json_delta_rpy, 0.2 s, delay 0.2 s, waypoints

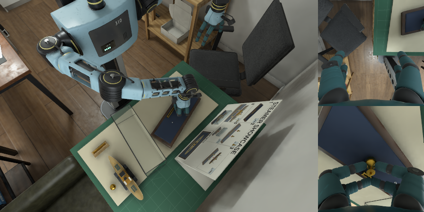R 489 65 859, -5 -9 -100, 86 -51 0, 13, tips 18 -15 108, 19 15 108, -19 5 107, -19 -5 107. L 378 366 1083, 0 0 -100, 0 -100 0, 112, tips 19 66 131, 19 -66 131, -19 -66 131, -19 66 131. Base. Camera 702 -278 1687, -32 30 -90, 69 72 0

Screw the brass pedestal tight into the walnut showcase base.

{"right": {"position": {"x": -9.4, "y": 19.1, "z": -1.8}, "rotation": {"roll": -0.3, "pitch": 0.5, "yaw": -72.4}, "grip": 0.00, "thumb": {"thumb_x": 0.0, "thumb_y": 10.0, "thumb_z": -7.0}, "index": {"index_x": 0.0, "index_y": -17.0, "index_z": -13.0}, "middle": {"middle_x": 0.0, "middle_y": -13.0, "middle_z": -11.9}, "ring": {"ring_x": 0.0, "ring_y": 14.0, "ring_z": -13.0}}, "left": {"position": {"x": 0.2, "y": -0.7, "z": 0.4}, "rotation": {"roll": 0.1, "pitch": -0.1, "yaw": 0.0}}, "base": {"forward": -0.1, "left": 0.3, "turn_left": 0.0}}
